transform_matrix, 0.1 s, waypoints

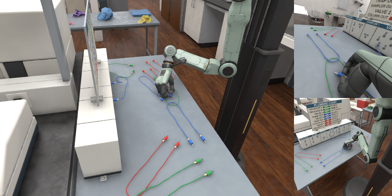R 383 28 1, -23 29 -93, 78 62 0, 0, tips 22 42 128, 25 67 131, 8 52 82, -13 48 73. Base. Camera 685 953 680, -15 -80 -58, -98 18 0
matrix: -0.574 0.784 -0.234 0.383 0.727 0.620 0.293 0.028 0.376 -0.002 -0.927 0.001; gripper: 0.000; thumb: 0.022 0.042 0.128; index: 0.025 0.067 0.131; middle: 0.008 0.052 0.082; ring: -0.013 0.048 0.073
base: 0.000 0.000 0.000

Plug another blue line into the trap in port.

matrix: -0.578 0.781 -0.237 0.388 0.725 0.625 0.289 0.026 0.374 -0.005 -0.927 0.036; thumb: 0.023 0.050 0.125; index: 0.026 0.060 0.127; middle: 0.008 0.052 0.077; ring: -0.013 0.050 0.068
